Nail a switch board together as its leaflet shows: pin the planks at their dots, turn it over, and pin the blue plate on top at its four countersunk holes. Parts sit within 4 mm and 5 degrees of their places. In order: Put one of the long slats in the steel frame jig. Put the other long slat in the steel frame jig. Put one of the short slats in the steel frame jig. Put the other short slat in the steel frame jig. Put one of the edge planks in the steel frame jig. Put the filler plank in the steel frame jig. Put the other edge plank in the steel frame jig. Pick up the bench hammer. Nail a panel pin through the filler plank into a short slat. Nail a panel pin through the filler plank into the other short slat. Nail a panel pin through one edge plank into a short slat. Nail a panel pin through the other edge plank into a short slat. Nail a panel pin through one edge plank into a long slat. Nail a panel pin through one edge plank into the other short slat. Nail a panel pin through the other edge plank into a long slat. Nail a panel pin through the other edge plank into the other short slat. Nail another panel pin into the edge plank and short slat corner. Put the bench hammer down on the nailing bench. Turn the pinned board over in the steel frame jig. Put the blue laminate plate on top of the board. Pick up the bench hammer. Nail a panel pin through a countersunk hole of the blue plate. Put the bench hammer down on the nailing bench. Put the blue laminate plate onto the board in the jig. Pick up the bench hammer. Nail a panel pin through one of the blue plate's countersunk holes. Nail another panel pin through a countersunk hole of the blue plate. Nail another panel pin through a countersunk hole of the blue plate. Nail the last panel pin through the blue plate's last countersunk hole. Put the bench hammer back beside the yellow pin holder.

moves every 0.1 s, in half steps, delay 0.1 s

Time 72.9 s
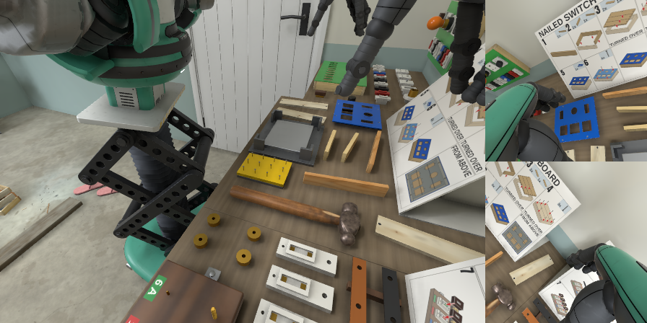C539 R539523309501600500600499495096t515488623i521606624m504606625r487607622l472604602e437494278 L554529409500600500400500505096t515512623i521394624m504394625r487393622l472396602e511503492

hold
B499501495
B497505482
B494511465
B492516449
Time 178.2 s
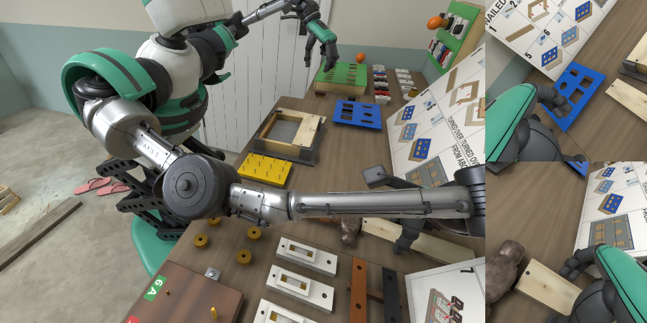C539 R568594313500600501551499586056t515511624i524581625m507582625r490541559l479541554e482564314 L562563458500600500430500572059t515490624i524416626m507417625r490460566l479461559e491543533

R519496486t500505500i500498500m500498500r500499506l500498505
R518498488t500510499i500496499m500496499r499500503l500499502
R515500491500500500500t500501500i500501500m500499500r499500502l500500501
R510504493i500502500
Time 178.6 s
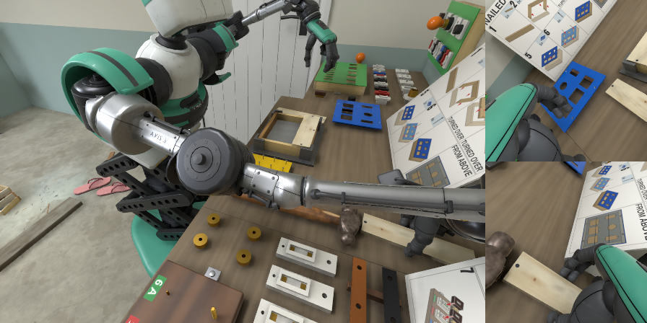C539 R572594310500600502550498587047t515517624i524578625m507579625r490540564l478539558e487557319 L562563458500600500430500572059t515490624i524416626m507417625r490460566l479461559e491543533

Rm500502500
hold
Rt499498500
R500500500
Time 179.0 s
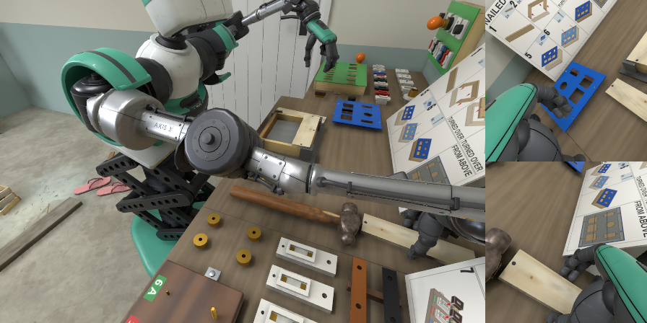C539 R572594310500600502550498587051t516514624i524581625m507581625r490540566l478539559e490552323 L562563458500600500430500572059t515490624i524416626m507417625r490460566l479461559e491543533

Rt499502500i500497500m500497500
Rt500505500i500495500m500495500
Ri500495500
Rt500505500i500495500m500495500
Rt500504500i500496500m500495500
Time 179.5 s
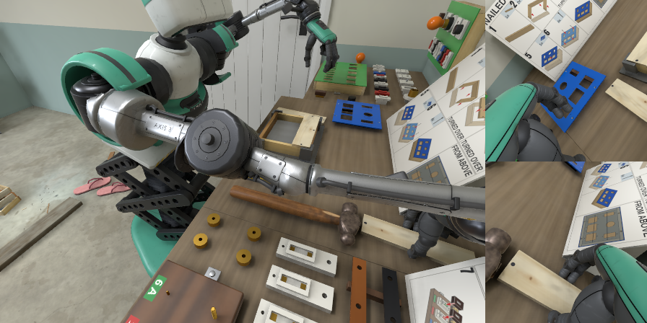C539 R572594310500600502550499587044t515516624i524576625m507576625r490540566l478539559e490552323 L562563458500600500430500572059t515490624i524416626m507417625r490460566l479461559e491543533

Ri500499500m500499500r500501499
Rt500506499r500500497l501500498
hold
Rt500507499i499497499m499497499r500500497l501501497
Ri499496499r500500497
Rl500500498
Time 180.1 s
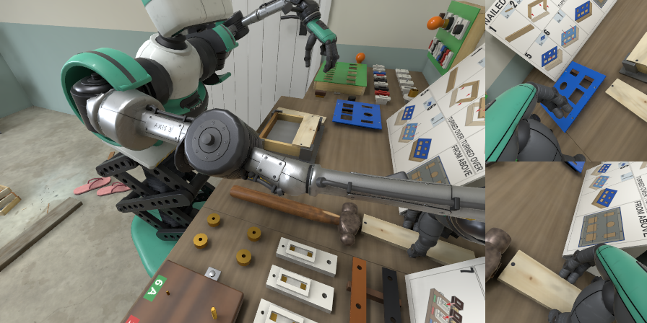C539 R572594310500600502550499587043t515518624i524576625m506576625r490540563l479540556e490552323 L562563458500600500430500572059t515490624i524416626m507417625r490460566l479461559e491543533

Rr500501498l500500498
R500490500
R498474499
R498452499r500501498l500501499
R496436500
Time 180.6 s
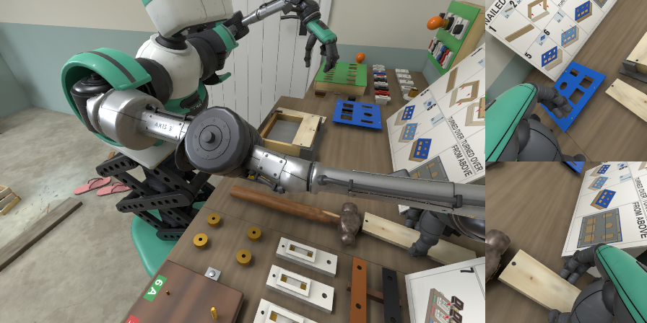C539 R572592310500600502550499587043t515518624i523575625m506576625r490541560l478540554e490551323 L562563458500600500430500572059t515490624i524416626m507417625r490460566l479461559e491543533

R491440505
R480464511
R470486513500500500500e456564437
R467494516
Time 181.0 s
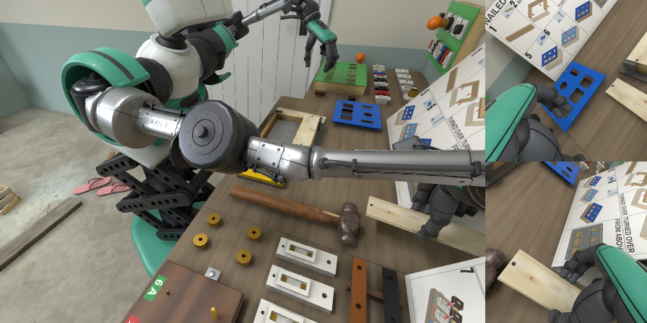C539 R571581311500600501550499587043t515518624i523575625m506576625r490542559l478541553e488550320 L562563458500600500430500572059t515490624i524416626m507417625r490460566l479461559e491542533

R462492523
R450492530
R439492534
R434494537
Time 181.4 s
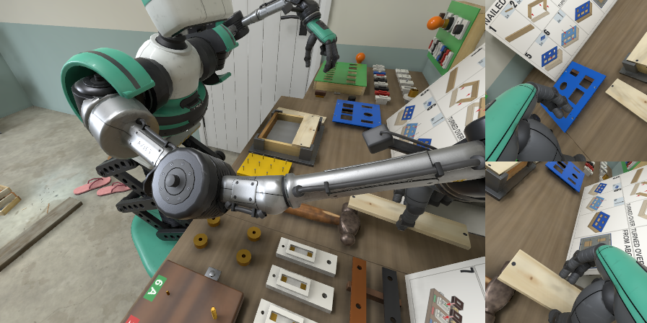C539 R563580315501600501550499587043t515518624i523575625m506576625r490542559l478541553e478562310 L562563458500600500430500572059t515490624i524416626m507417625r490460566l479461559e491542533

R434494537
R434494537
R443494532
R454496526
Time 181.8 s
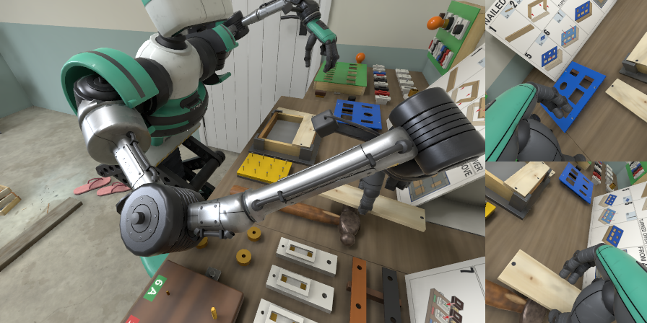C539 R550579322501600501550499587043t515518624i523575625m506576625r490542559l478541553e467570303 L562563458500600500430500572059t515490624i524416626m507417625r490460566l479461559e491542533

R471498516
R488498508
hold
hold
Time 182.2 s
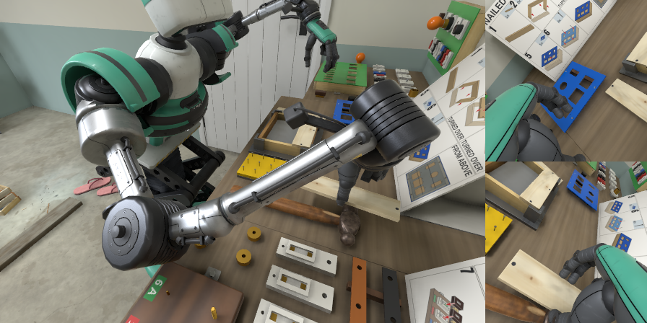C539 R543578326501600501550499587043t515518624i523575625m506576625r490542559l478541553e463573301 L562563458500600500430500572059t515490624i524416626m507417625r490460566l479461559e491542533

hold
R498498499
R497488501e497490501 L497488501e496486500
R497472501501500498500e499476508 L497472501e490466502
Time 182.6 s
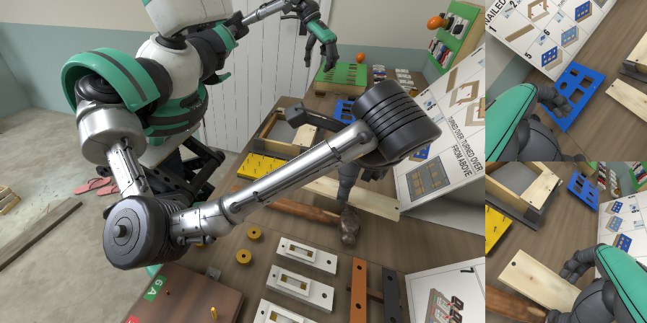C539 R543578326500600501550499587043t515518624i523575625m506576625r490542559l478541553e463573301 L562563458500600500430500572059t515490624i524416626m507417625r490460566l479461559e491542533

R497454501e499460517 L497456503499500497500e489446504
R497444501499500497500e499450522 L495446502e491440505
R497440501e501444522 L496442500e498442504
R499446502e499446522 L500446500e501448503
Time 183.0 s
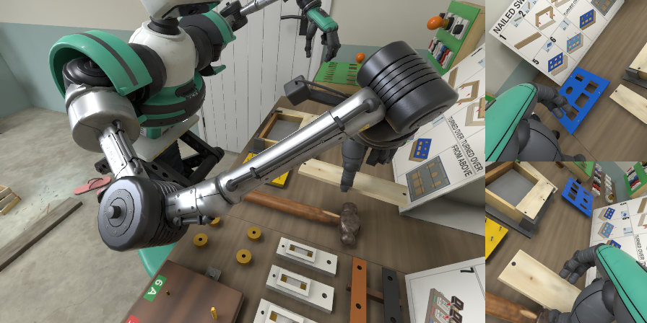C539 R543568326502600501550498587043t515518624i523575625m506576625r490542559l478541553e463566303 L561553458501600500430501572059t515490624i524416626m507417625r490460566l479461559e489534534

R500454500e498446519 L503454499e501450503
R500458500e496448518 L500458500e499452502
R501456498e496446518 L500454500e501454503
R500454500e496446518 L500454500e501454503
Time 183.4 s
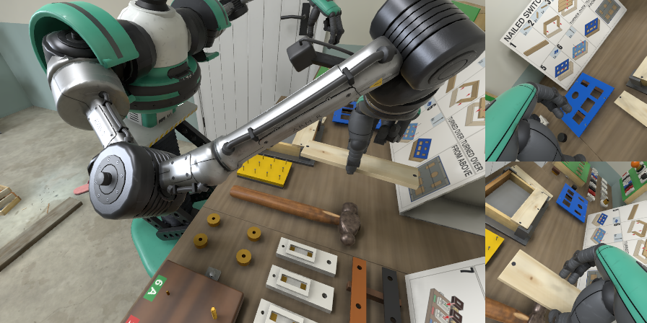C539 R543559326502600501550498587043t515518624i523575625m506576625r490542559l478541553e462555307 L561544458501600500430501572059t515490624i524416626m507417625r490460566l479461559e490523534

R500456500e496446518 L500456500e502456501
R500458500e496448518 L500458500e502458501
R500458500t499506499i500497500m501497499e498446519 L501458498e502458501
R501462498e498448519 L501460498e503456499
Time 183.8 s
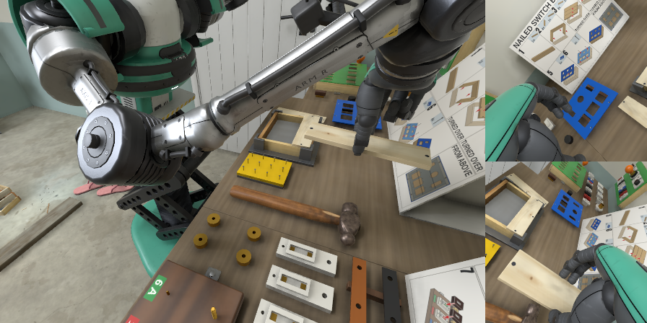C539 R543549326502600501550498587043t515518624i523575625m506576625r490542559l478541553e462544311 L561534458501600500430501572059t515490624i524416626m507417625r490460566l479461559e490515534

R502470501499500502500e498452519 L503468499e500456500
R501482498e499468517 L502482501501500503500e500466500
R500496500e501490512 L502496501
R501502498
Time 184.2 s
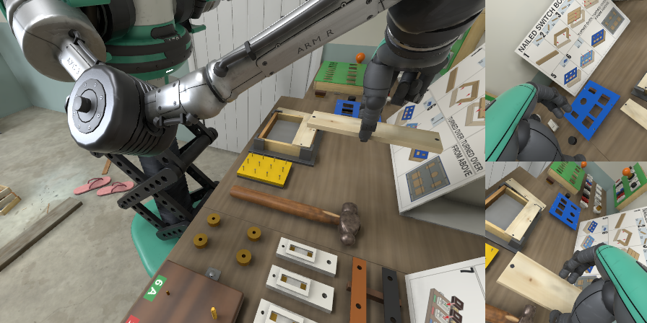C539 R543544326501600501550499587043t514517624i524575625m507576625r490542559l478541553e461535315 L562529458500600500430500572059t515490624i524416626m507417625r490460566l479461559e490506534

hold
hold
Rt501506500
hold
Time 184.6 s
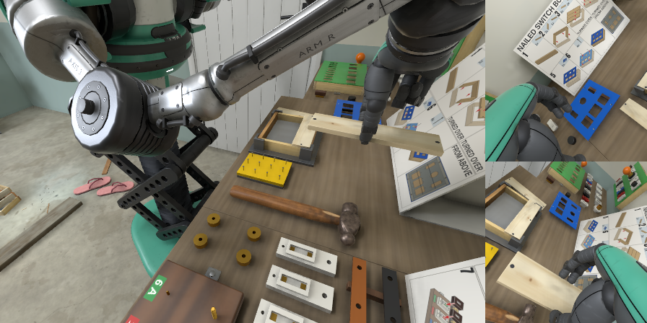C539 R543545326501600501550499587043t514517624i524575625m507576625r490542559l478541553e462535316 L562530458500600500430499572059t515490624i524416626m507417625r490460566l479461559e491506534

B494500501
R500498500502500501500 B481499503
L496496500 B469499505
B467499505
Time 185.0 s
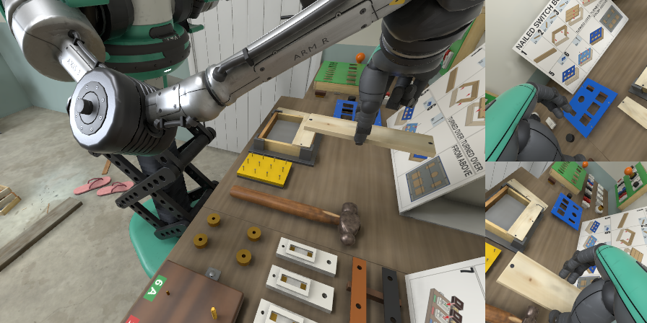C539 R541546328499600502549499587043t514517625i524575625m507576625r490542559l478541553e459535317 L559531460499600501430499571059t515490624i524416626m507417625r490460566l479461559e487506535

B477499504
hold
Rt502506499m499497500
hold
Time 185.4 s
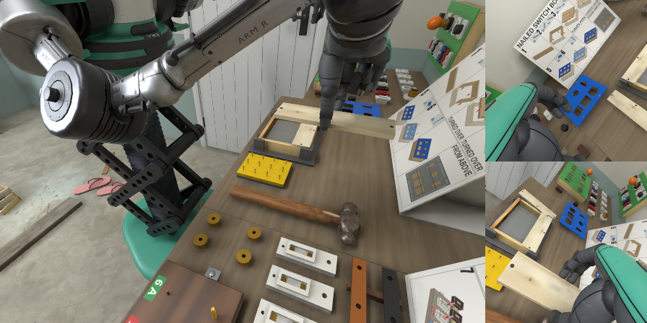C539 R531544333501600501548498587043t514517625i524575625m507576625r490542559l478541553e452535321 L548529465501600500429500571059t515490624i524416626m507417625r490460566l479461559e477506540

hold
hold
hold
hold
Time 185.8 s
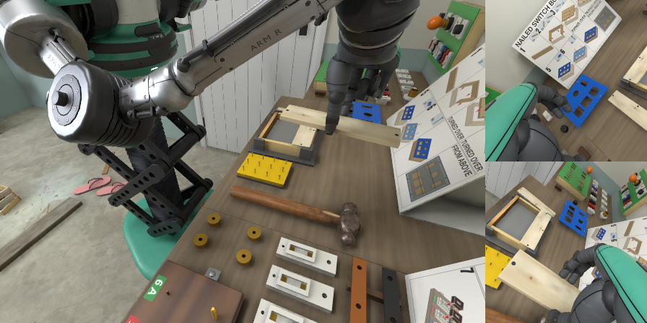C539 R533544332500600502548498587043t516517624i524575625m506575625r490542559l478541553e452535321 L549529464500600500429500571059t515490624i524416626m507417625r490460566l479461559e478506539

hold
hold
hold
R495504515500508500500
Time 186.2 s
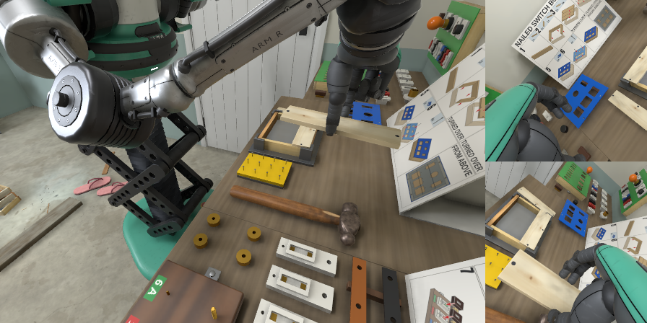C539 R533545332500600502548498587043t516517624i524575625m506575625r490542559l478541553e452535321 L550530464500600500429499571059t515490624i524416626m507417625r490460566l479461559e478506539

R495512533500518500500t499506499 L497498501
R494524548500530500500
R495526557500536500500
R494528563500540500500
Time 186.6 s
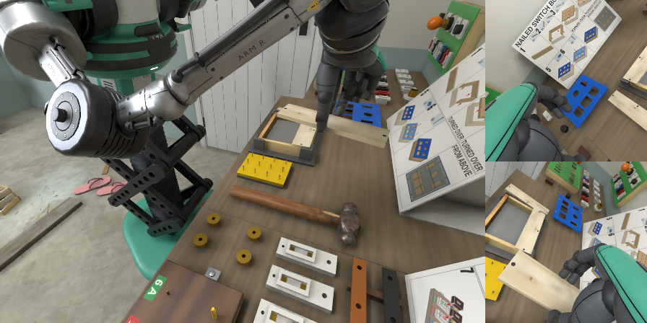C539 R532548339500600501561499579043t515517624i524575625m506575625r490542559l478541553e449540321 L550529464500600500429500571059t515490624i524416626m507417625r490460566l479461559e478506539

R493528567500540500500
R491528566500538500500
R492528564499538502500
R494528563499538502500
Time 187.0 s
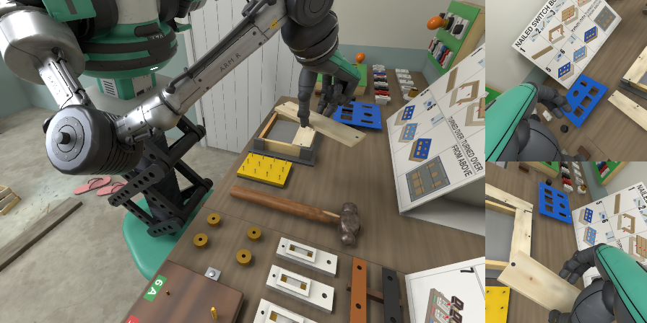C539 R531554352500600501580499560043t515517624i524575625m506576625r490542559l478541553e444549322 L550529464500600500429500571059t515490624i524416626m507417625r490460566l479461559e478506539

R494528563500540500500
R494528565500540500500
R492528564498540499500
R494528565497538501500
